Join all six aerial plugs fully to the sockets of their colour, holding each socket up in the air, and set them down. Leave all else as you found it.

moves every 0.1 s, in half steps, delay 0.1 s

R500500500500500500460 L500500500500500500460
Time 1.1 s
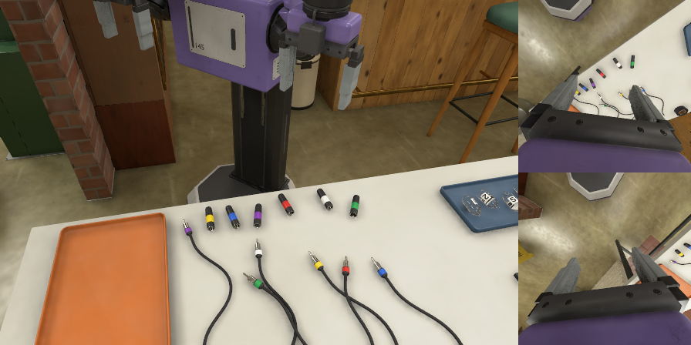C542 R432580430500600500584500446094e396535505 L521580378500600500584500446094e512522461

R507506491494502495460 L495508496500498500460
R518516474486506489460 L490520490500494500460
R530526455476510481478 L481538482500488500476
R536532442470512476500 L473554473500482500500
R540536437467514474500 L465568467500478500500
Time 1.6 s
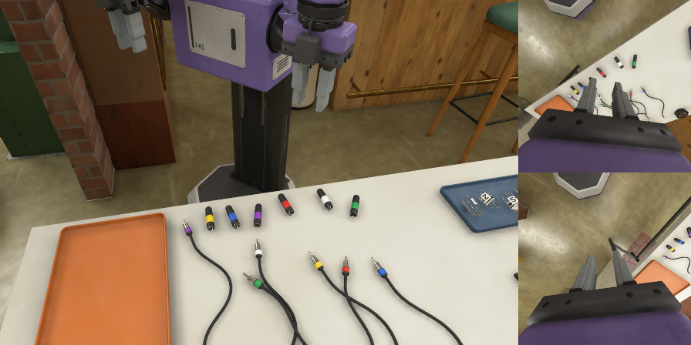C542 R435583425507599491582489443032e393537504 L519584376500600500587500450030e511523460

R542536437465514473500 L463576463500476500500
R544536435465514473500 L461578462500474500500
R544534435465514473500 L461578462500474500500
R544536435465514473500 L460578461500474500500e463532453
R544536435464514471500 L460580461499474502500e462536452
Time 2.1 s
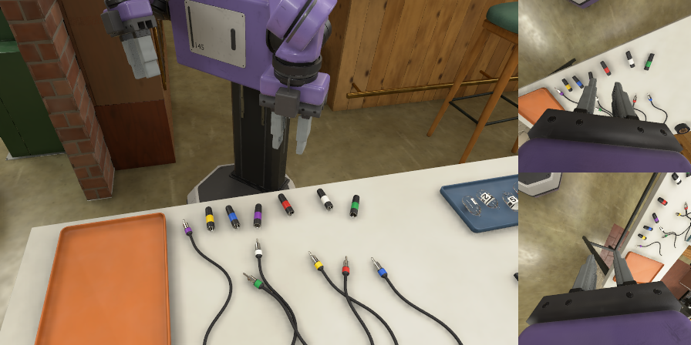C542 R444591411523591466571460442032e386544500 L511600368500600501594500467030e505527450

R542536437464514471500 L460580461497474500500e464538451
R541536435464514471500 L460580461497474500500
R542534437465514473500e499522479 L461574462500476500500
R544534435465514473500 L466568466500478500500
R544534435464514474500 L474554472500482500500
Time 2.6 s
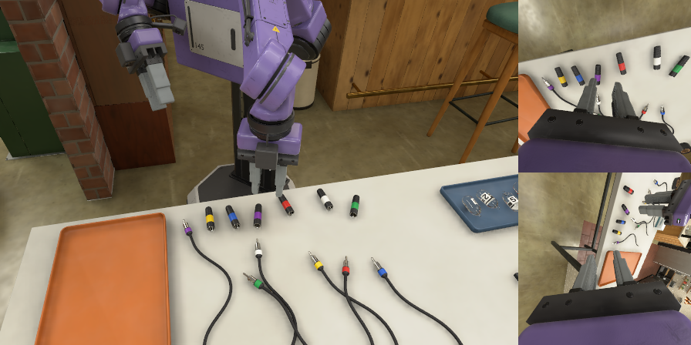C542 R454599397535573441553433449032e383552496 L502618359500600501599500486030e498535439

R542536437464514474500 L482538481499486502500
R542536441464512474500e529518464 L487522490
R543536445467510474500e512554453 L492512494497496500500
R543534445467510474500
R542534441467512474500
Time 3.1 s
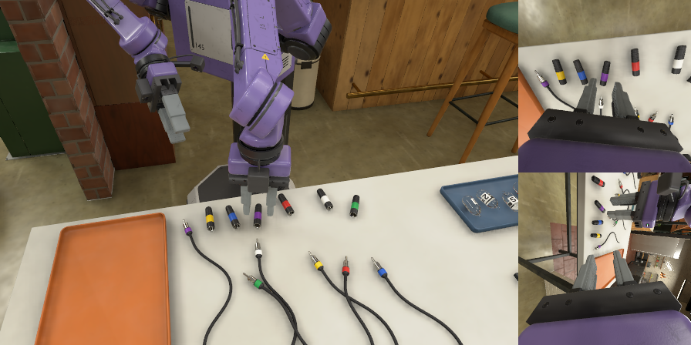C542 R463607383540548422534413464032e388556488 L499625356500600500600500494030e495540434

R540532437464514471500
R541532435464516471500
R540532437464516471500
R540532437463516473500
R533532445466514476500
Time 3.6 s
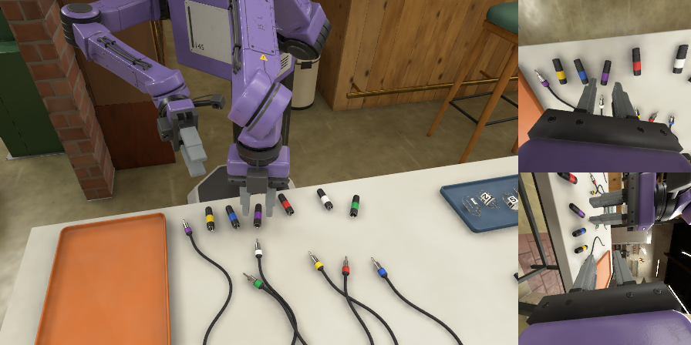C542 R473614370538519410513402484032e389589476 L498625355500600500600500494030e495540434

R525526456474512482500
R518520471483508486500
R510510485489506491500
R505506494
hold
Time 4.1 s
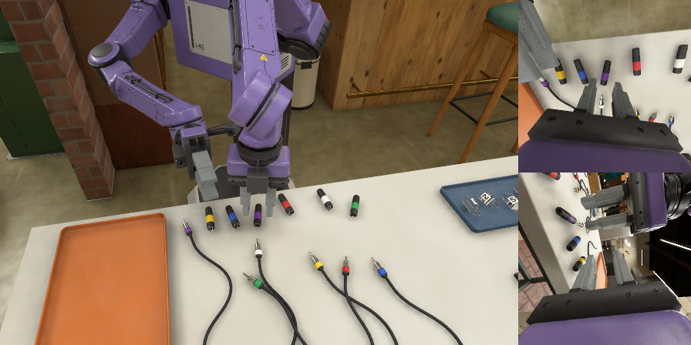C542 R477618362533501406500400499032e401613474 L498625355500600500600500494030e495540434

hold
hold
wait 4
L500516500
L497530500502500501500
L499542502
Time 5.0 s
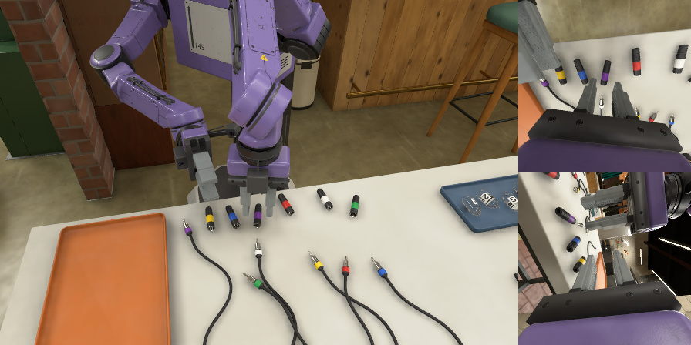C542 R477619362533500405500400500032e402615474 L498625355500600500600500494030e495541434

L500540500
L500532500
L500520500
L499510502
hold
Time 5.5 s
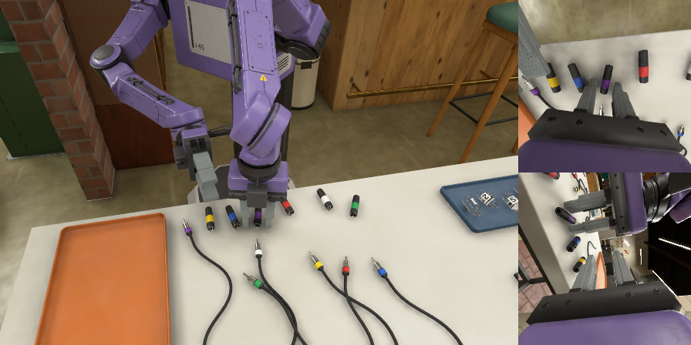C542 R477619362533500405500400500032e402615474 L498633355500600501600500494030e495543431

hold
L500500500
L500500500500500500470
hold
hold
hold
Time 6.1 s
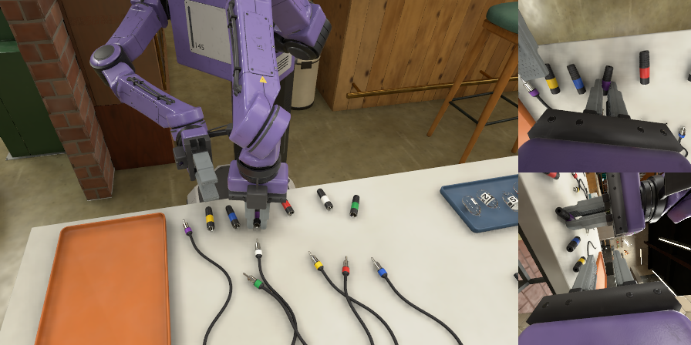C542 R477619362533500405500400500032e402615474 L498634355500600500600500494013e495543431

L500490500500498500500
L501470498500494500500
L492448497500484500500e494492513
R500498500 L478432495500474500500
L455436492500464500500
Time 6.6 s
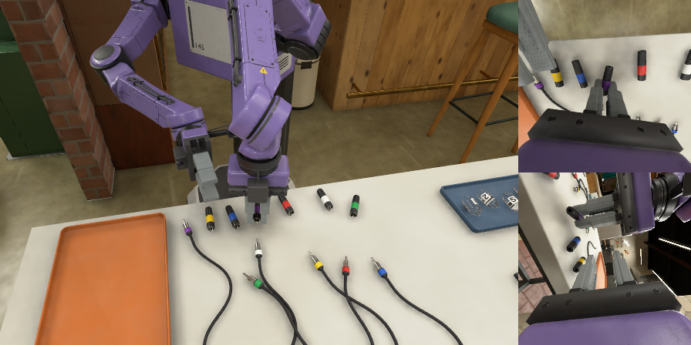C542 R477619361533500405500400500032e402615474 L498628355499600500600501500013e495542432

L431454494501460498500
L420476498501460498500
L421492504500466500500e483510505
L439496510500474500500e495500506
L462498516500484500500e504492508
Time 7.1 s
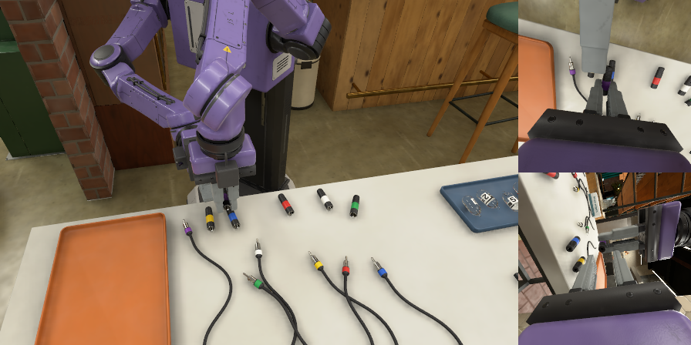C542 R477619361533500405500400500032e402615474 L483620354500600501596500528013e490543435

L480498515e505488509
L490500513e508488506
L494500508
hold
hold
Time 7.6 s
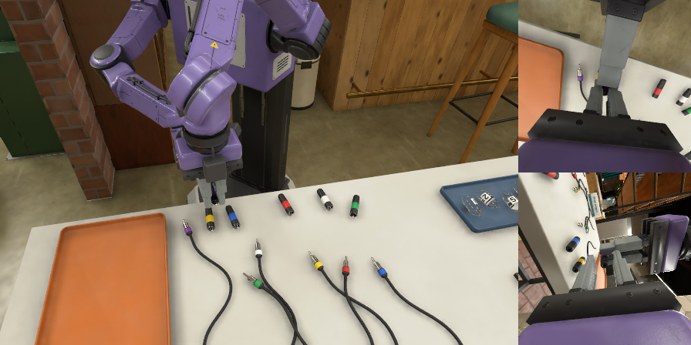C542 R477618361533500405500400500032e402615474 L479620357500600501595500533013e491541436

hold
hold
hold
hold
hold
R500500500500500500468
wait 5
L502500501500500500515
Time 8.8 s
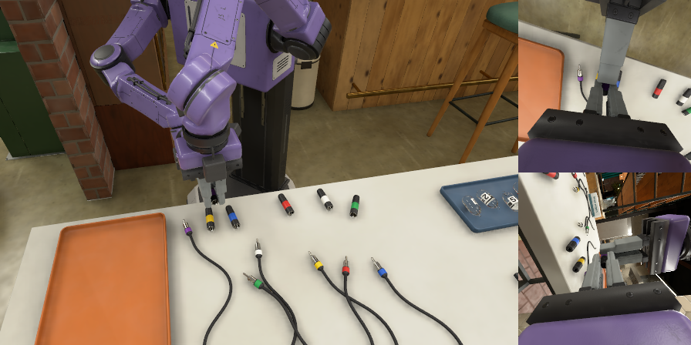C542 R477619361533500405500400500013e402615474 L479620357500600501595500533013e491541436

hold
hold
hold
L504496485
L514494457
L511498437500496500500
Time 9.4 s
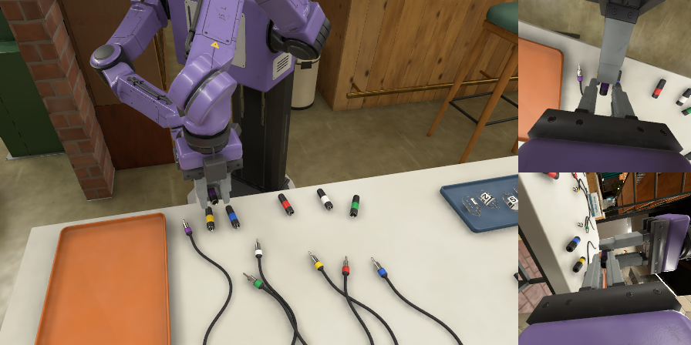C542 R477619361533500405500400500013e402615474 L479620357500600501595500532028e492541436

L495510435500490500500
L471518449499486502495
L451524469497484500500
L446522485497486500500
L457516494499490502500
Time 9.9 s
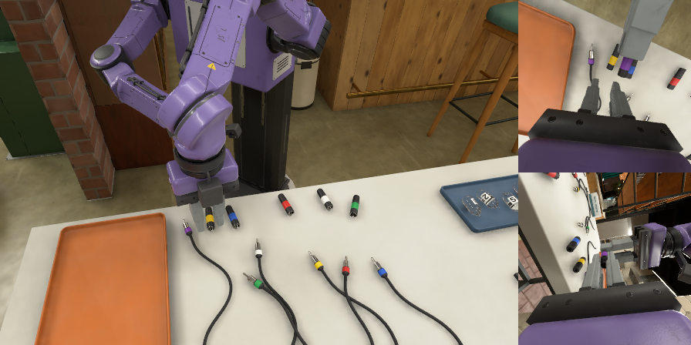C542 R477619361533500405500400500013e402615474 L477622345500600501592500539023e493550425

L472510496499494502500
L484506498500496500500
hold
hold
hold
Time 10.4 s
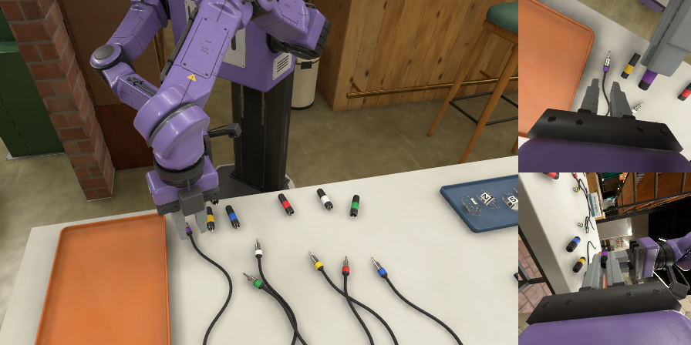C542 R477619361533500405500400500013e402615474 L470625344500600500590500544023e491554423

hold
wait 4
L499516502499500502500
L499532502
L499544502
L500542500
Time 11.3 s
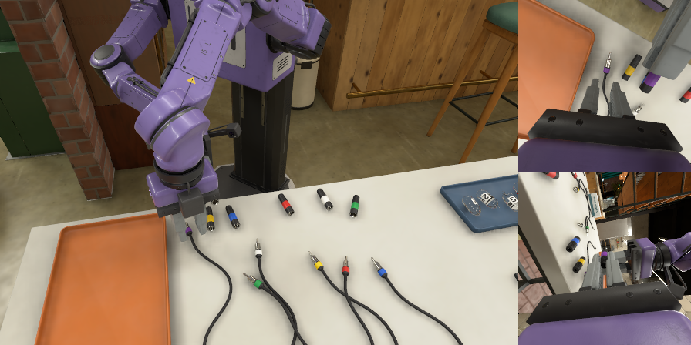C542 R477619361533500405500400500013e402615474 L470627344499600500590501544023e491554423

L500532500
L498520499
L499510502
hold
hold
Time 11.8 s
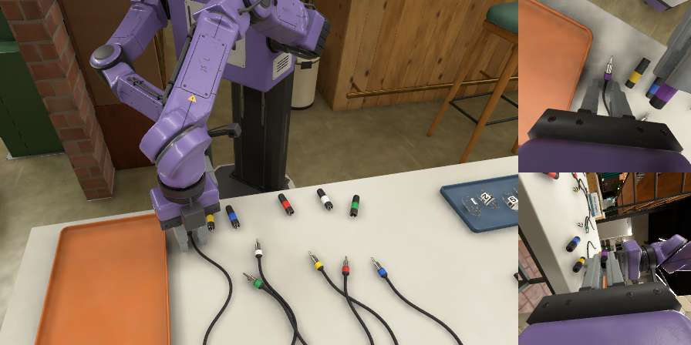C542 R477619361533500405500400500013e402615474 L470634344499600500590501544023e490556422

hold
L500500500500500500477
hold
hold
hold
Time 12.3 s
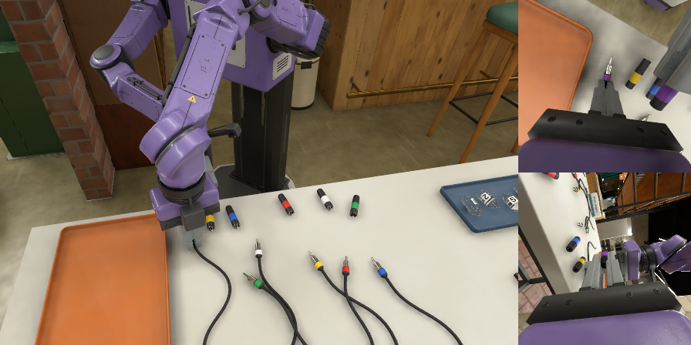C542 R477619361533500405500400500013e402615474 L470634344499600500590501544004e490556422

R497500500 L500496500
R480500502500496500500 L501482498
R459498503500494500500 L502462494
R436498503498490499500 L506444487498504499500
R426498500498488499500 L507434478498508499500
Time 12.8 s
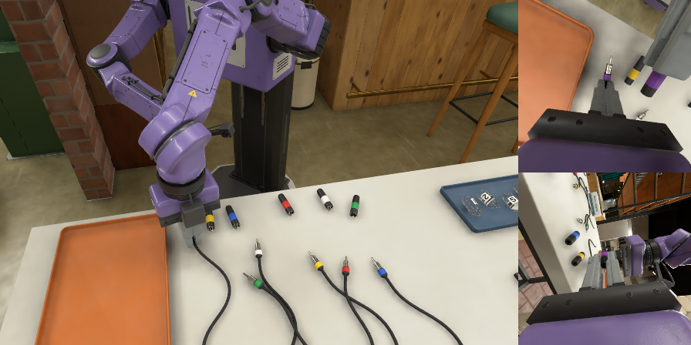C542 R473619362535500406500400500013e399615475 L470630343499600500590501544004e491555423

R438500494 L509444476500508500500
R462500490500494500500 L509460479
R483500489 L507478488
R492498491 L503488492
R495498496
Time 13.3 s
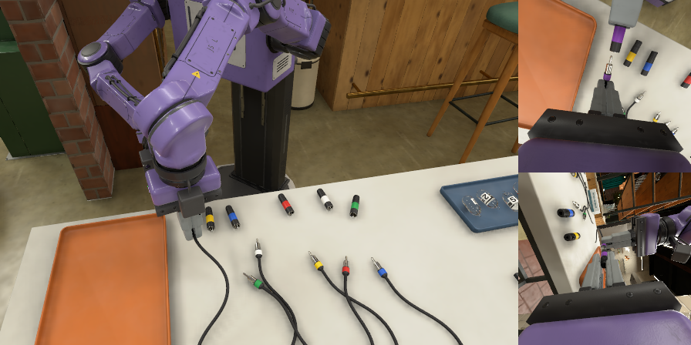C542 R463619360540500408500400500013e392615479 L472620339499600500592501540004e495555420

hold
hold
hold
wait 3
L498498506500502500500
L496498512500504500500
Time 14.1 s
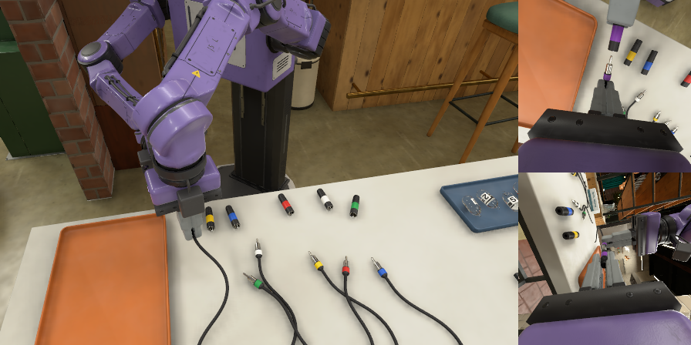C542 R463618360540500408500400500013e392615479 L472620339499600500592501540004e495556419

L492498517
L491498521e485488519
L490498523
L491500524503500500500
L491498524
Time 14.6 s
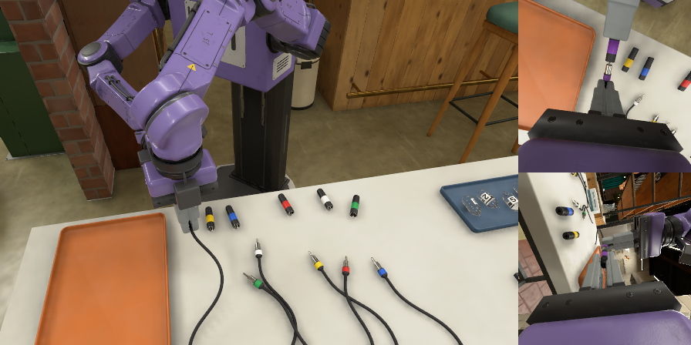C542 R463618360540500408500400500013e392615479 L470620343499600500592501539004e493553423

L490500525504500501500
L489500524504500501500
L487500526
L489500524
L489500520
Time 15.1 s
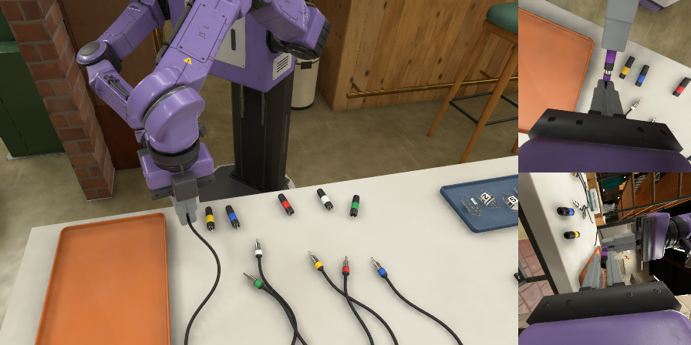C542 R462618361540500408500400500013e391615479 L468620347500600501592500539004e491551426

L494500513
L495502509
L497502500502502501500
L501502493500502500500
L503500490
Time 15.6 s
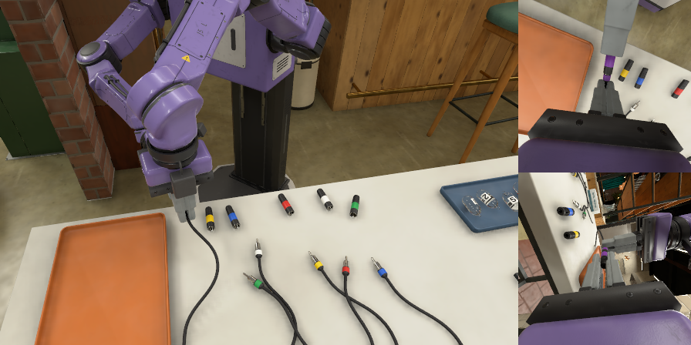C542 R462618361540500408500400500012e391615479 L468620348500600501592500539004e491550427

L505500491
hold
L501500498
hold
hold
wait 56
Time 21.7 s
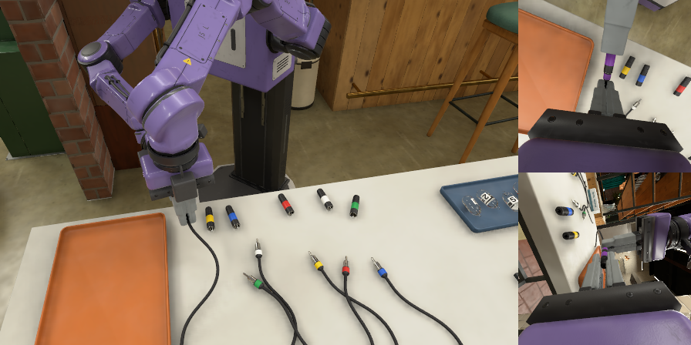C542 R463618360540500408500400500012e392615479 L469620346500600501592500538004e492551426

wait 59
R500500500499500502519
hold
hold
hold
hold
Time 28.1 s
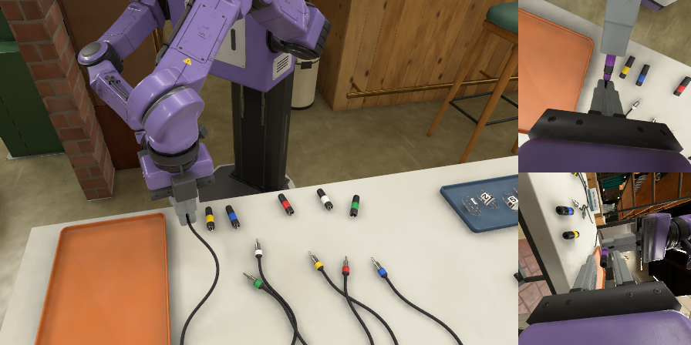C542 R463618360540500408500400500031e392615479 L469620346500600501592500538004e492551426

hold
R501500511 L502500494
R503500528 L508502481
R521500542500498500500 L514512470
R555500543e500506503 L515532468500502500500
R589500539500496500500e524506489 L513550474
R611500534500494500500e545508479 L508560483500504500500
